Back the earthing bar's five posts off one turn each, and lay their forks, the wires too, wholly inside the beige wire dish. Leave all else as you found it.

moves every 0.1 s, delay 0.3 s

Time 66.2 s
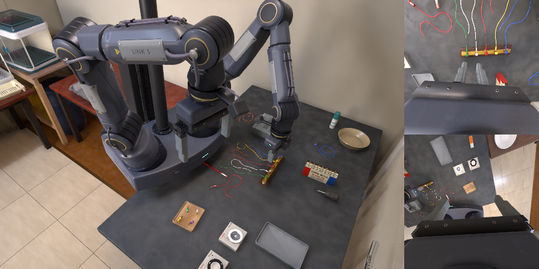C542 R502604353500600500424500435110e434562388 L569692425500600500569500572022e558573474

hold
L499499501
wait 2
L496518497
L493537492
L493542491
L495537494
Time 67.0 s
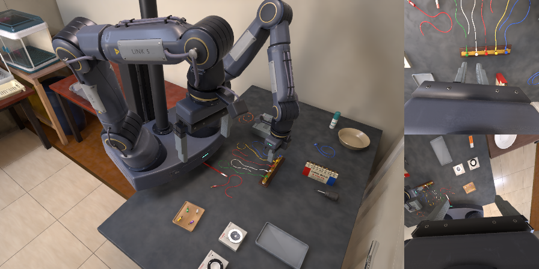C542 R502604353500600500424500435110e434562388 L569692425500600500569500572022e558573475

L496529498
L498520500
L499513500
L500507500
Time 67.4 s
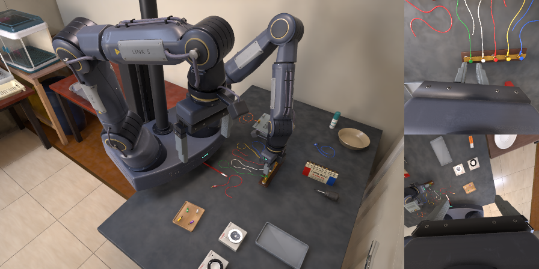C542 R502604353500600500424500435110e434562388 L567709422500600500569500572022e566582460

L500503500
hold
hold
L499499501
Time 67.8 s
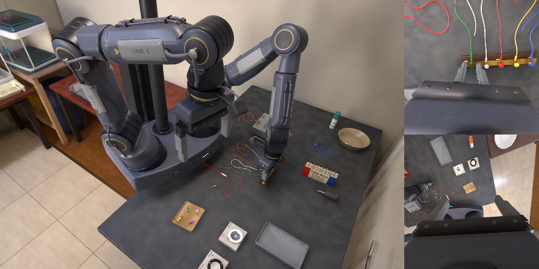C542 R502604353500600500424500435110e434562388 L566715421500600500569500572022e568586455

L499499501500500500478
hold
hold
hold
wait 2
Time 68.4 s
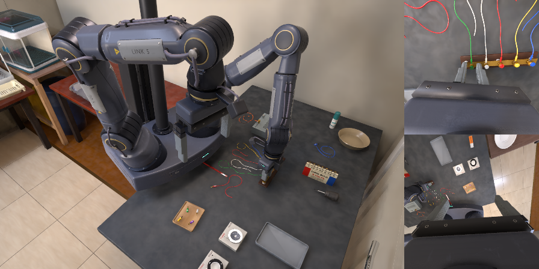C542 R502604353500600500424500435110e434562388 L566716422500600500569500572022e568586454

L499499500500496499500
L499499500500475499500
L499499500500453500500
L499499500500442500500
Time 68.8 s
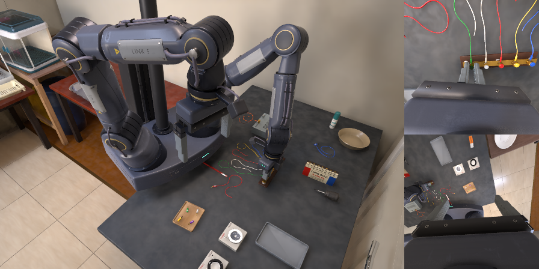C542 R502604353500600500424500435110e434562388 L566716422500600500569500572011e568586455

L500500500500440500500
L500499500500442500500
L500499501500442500500
L500499501500440499500
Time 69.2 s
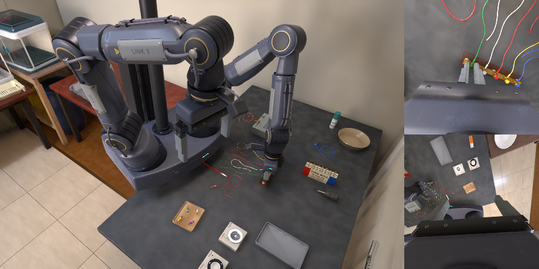C542 R502604353500600500424500435110e434562388 L566716421500600500516500599011e564584450

L499499501500441499500
L499499501500442500500
L499499501500442500500
L499499501500441500500e485500484
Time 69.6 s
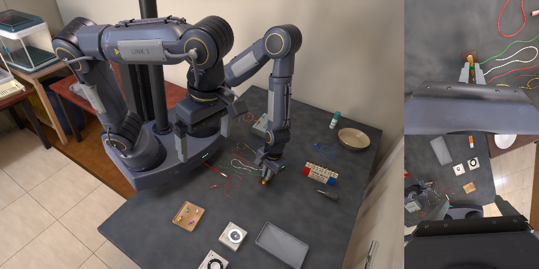C542 R502604353500600500424500435110e434562388 L567716421500600500432500574011e558582444

L499499501500441500500
L499500501500442500500
L498500501500442500500
L498500501500441500500
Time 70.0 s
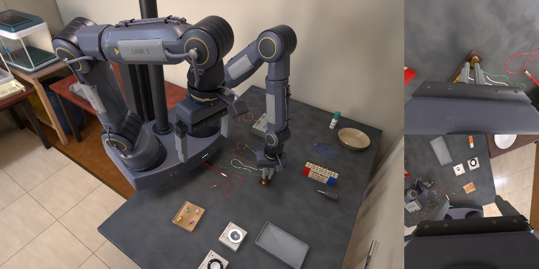C542 R502604353500600500424500435110e434562388 L567715421500600500400500493011e552581438

L498499501500441500500
L498500501500440500500
L498500501500441500500
L498500501499441500500
